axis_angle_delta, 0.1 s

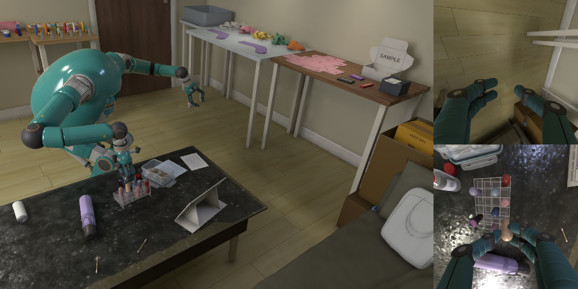R 399 -438 556, 7 -2 -100, 81 -58 7, 8, tips 0 -14 145, 12 12 147, -12 10 146. L 560 414 575, 47 19 -86, 67 56 48, 27, tips 0 23 145, 12 -21 146, -12 -21 146. Base. Camera 895 -1522 1438, -9 85 -51, 99 14 6

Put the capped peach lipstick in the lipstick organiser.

right position: 0.0 0.0 -0.4; rotation: 0.67 0.23 -0.71 1.1; gripper: 0.0; thumb: 0.0 1.0 -0.4; index: 0.0 -0.9 -0.4; middle: 0.0 -0.6 -0.2
left position: 0.0 0.0 0.0; gripper: 2.8; thumb: 0.0 0.1 -0.1; index: 0.0 0.0 0.0; middle: 0.0 0.0 0.0
base: 0.0 0.0 0.0
